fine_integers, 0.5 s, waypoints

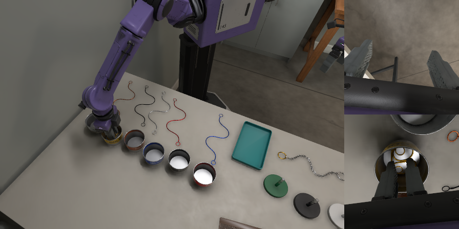R 301 -678 42, 0 0 -100, -76 65 0, 18. L 521 197 198, 0 0 -100, 0 100 0, 94. Camera 799 -687 753, -53 29 -80, 48 88 0
30096,-67782,4204,13096,-28550,4,1838,52064,19684,19813,-1,-31413,-9,9400

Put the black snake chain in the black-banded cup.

27529,-63313,9880,13081,-28554,20,3238,52054,19719,19815,3,-31414,0,9400
